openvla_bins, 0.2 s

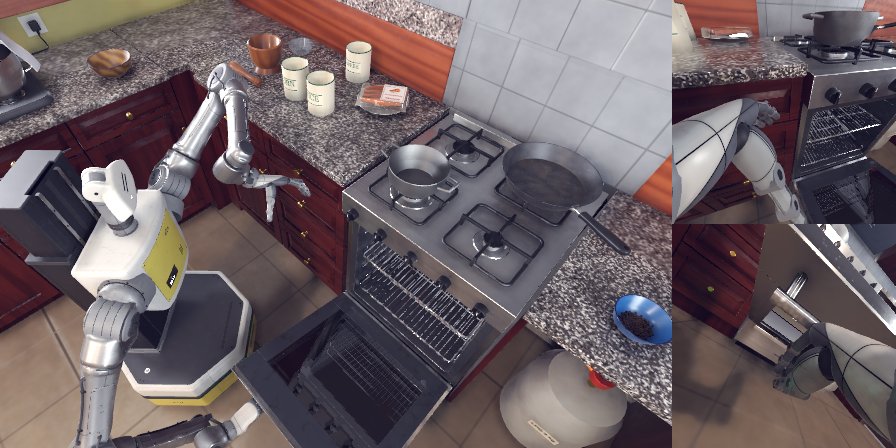R -268 676 1387, 45 21 87, 63 -76 -14, 4, tips 17 40 134, 25 61 135, 6 59 135, -11 62 132. L -150 -54 1210, 40 83 39, -71 55 -44, 104, tips 7 27 125, 24 -128 124, 6 -129 125, -11 -130 121. Camera 1732, 0 -63 -78

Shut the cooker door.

134 100 102 128 128 128 16 128 128 128 128 128 128 128 129 128 128 128 128 128 128 128 128 128 128 255 128 128 128 128 128 128 128 128 128 128 128 128
